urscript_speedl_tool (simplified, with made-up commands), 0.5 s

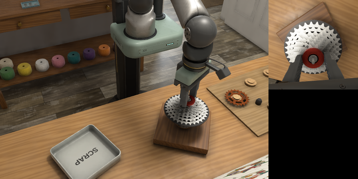R 162 561 595, 0 100 0, -67 0 -75, 41. Base. Camera 711, 0 66 75, 100 0 0

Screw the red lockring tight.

speedl(in_tool([0.001, 0.000, 0.000, 0.00, 0.01, 2.17]), a=5)
rq_move(182)
set_base([0.000, 0.000, 0.000])
